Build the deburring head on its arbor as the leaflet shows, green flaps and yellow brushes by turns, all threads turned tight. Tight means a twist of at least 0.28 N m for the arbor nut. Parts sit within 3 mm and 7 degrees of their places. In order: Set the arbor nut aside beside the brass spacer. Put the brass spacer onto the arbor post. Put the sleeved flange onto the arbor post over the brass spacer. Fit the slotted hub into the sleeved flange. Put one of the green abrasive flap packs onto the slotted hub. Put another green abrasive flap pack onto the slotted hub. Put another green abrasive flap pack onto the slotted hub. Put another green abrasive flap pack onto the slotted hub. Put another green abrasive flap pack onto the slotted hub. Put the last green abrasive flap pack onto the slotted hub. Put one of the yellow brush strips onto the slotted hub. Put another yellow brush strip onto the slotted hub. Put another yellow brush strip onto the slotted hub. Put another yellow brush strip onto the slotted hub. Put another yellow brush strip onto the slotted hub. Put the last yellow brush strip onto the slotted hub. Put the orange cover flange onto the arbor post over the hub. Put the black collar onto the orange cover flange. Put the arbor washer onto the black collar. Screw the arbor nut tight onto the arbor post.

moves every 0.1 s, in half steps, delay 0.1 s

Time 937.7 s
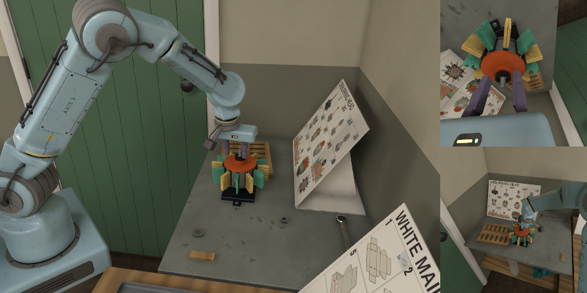C529 R507619453505599516405500531040e452524403

R446546413490502503500e479486469
R443548413490502503500
R443548413490502503500
R446548413490502503500
R448550417491500505503
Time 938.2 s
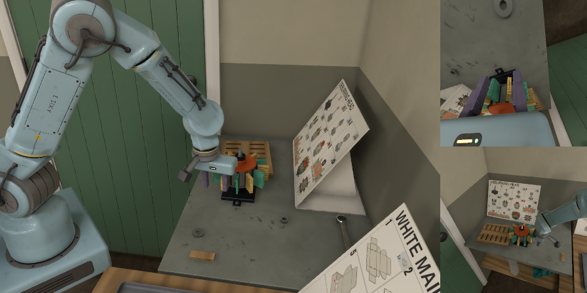C529 R492632430503600507406500533043e446520396

R453554426492500504500
R464558445493502502500
R477558467
R489552484497500500500
R496534495
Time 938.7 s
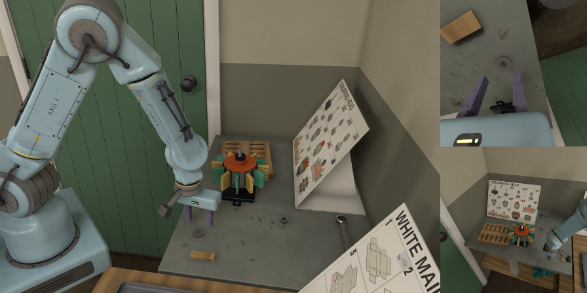C529 R483647415500600502406500534046e450522394

R498516499
hold
hold
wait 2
R500502500
hold
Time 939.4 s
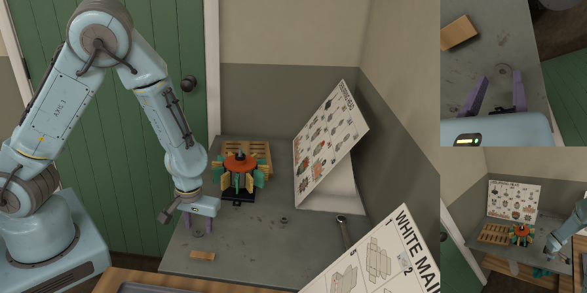C529 R482650415500600501406500534046e453525396

R500500500
hold
hold
R503506500
R503512500500500500497
R503516500
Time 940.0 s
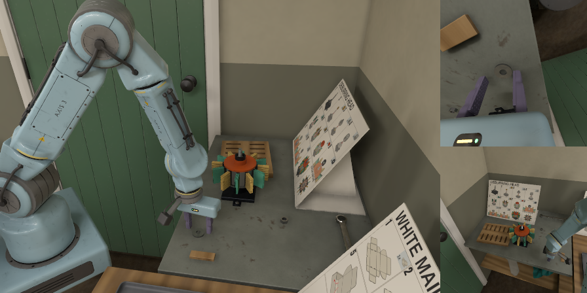C529 R483651415500600501406500534046e454525396

R503516500500500500496
R503514500
R501508498
hold
hold
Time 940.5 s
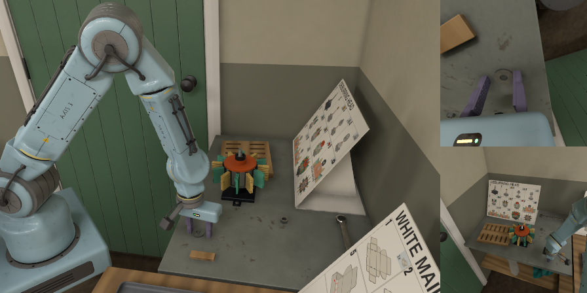C529 R483654415500600501406500534042e457527398

R500500500500500500460
R500500500500500500460
R500500500500500500465
hold
hold
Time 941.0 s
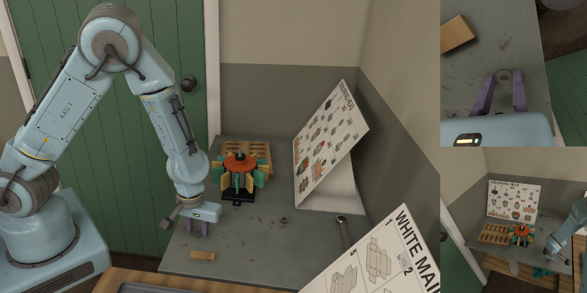C529 R483655415500600501406500534031e457527398

hold
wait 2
R500492500
R502482501
R507460510
R514442521
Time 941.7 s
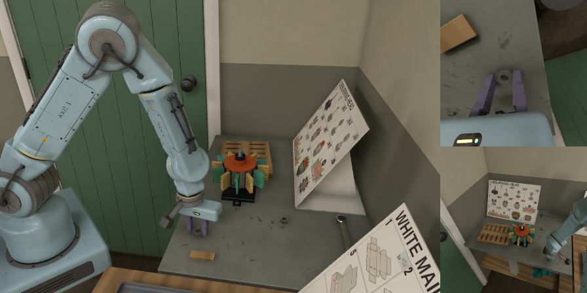C529 R483653415500600501406500534031e455526397

R527432541500498500500
R539430560
R548430575
R552432580500498500500
R552432583
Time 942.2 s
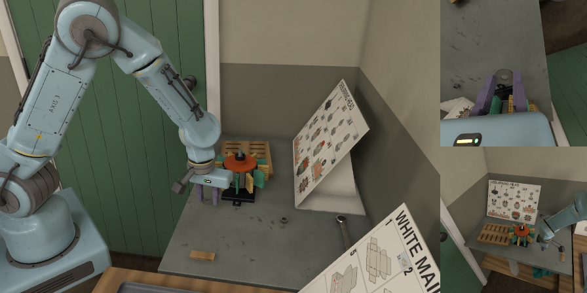C529 R492635427500600501406500533031e448521398

R551434582500498500500
R553432581
R553434581500498500500e522516527
R547448574
R541464564502498501500
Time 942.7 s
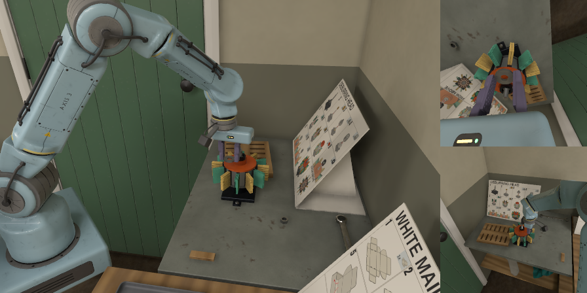C529 R506616449500600501405500531031e450523406

R529490545
R517514523
R508520509
R502512504
R498506499
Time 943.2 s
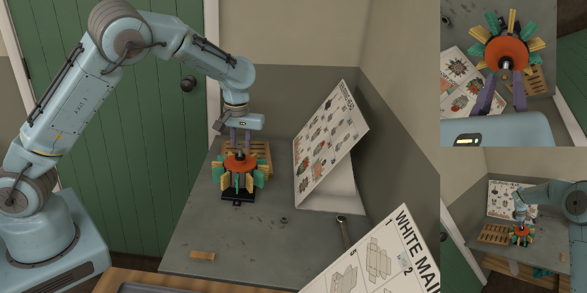C529 R513614460499600502405499530031e456528412

hold
hold
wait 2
R500502500
R500504500
R500508500
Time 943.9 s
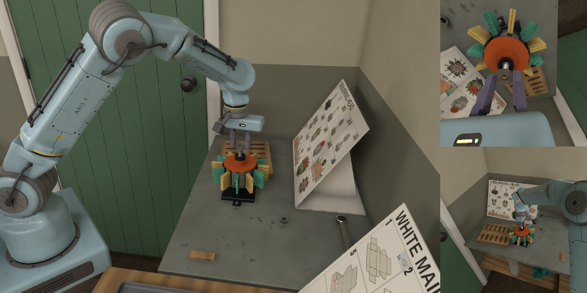C529 R513615460500600502405499531031e456528412

R500510500
R500508500
R500506500
hold
hold
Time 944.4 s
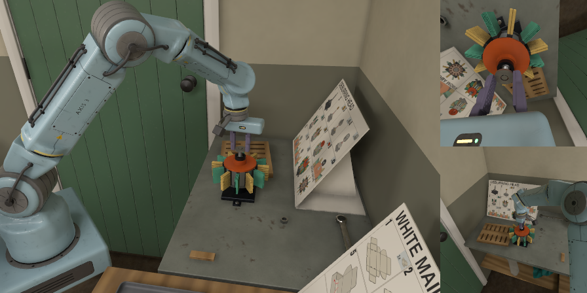C529 R513617460500600502405499531031e457529412

hold
R500504500
R500508500
R500516500
R500520500501500498500
